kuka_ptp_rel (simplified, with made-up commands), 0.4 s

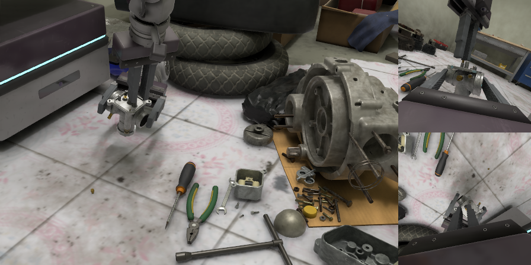R joints -11 78 46 12 71 36, 492 -55 170, -28 14 -95, -50 -86 2, 14. L joints -1 117 55 111 90 20, 462 -60 117, 35 -93 5, -92 -34 21, 94. Torso joints 41. Camera 986 -717 598, -40 75 -53, 87 49 3

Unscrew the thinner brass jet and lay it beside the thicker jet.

R: PTP_REL {A1 0.18, A2 -0.55, A3 1.36, A4 0.11, A5 -0.74, A6 45.39}
L: GRIP(84.0)
